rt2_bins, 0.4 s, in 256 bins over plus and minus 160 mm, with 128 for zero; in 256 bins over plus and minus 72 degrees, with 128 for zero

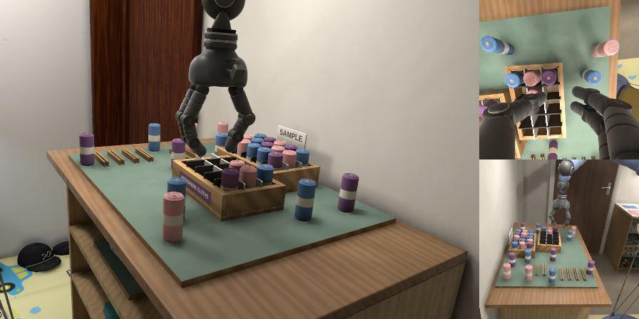R 658 -179 148, 0 0 -100, -99 -15 0, 44, tips 0 -34 176, 15 33 178, -15 32 178. Base. Camera 479 -918 339, 29 92 -28, 96 -28 8

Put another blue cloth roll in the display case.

0 72 102 118 128 128 129 181 128 128 128 128 128 128 128 128 128 128 128 128
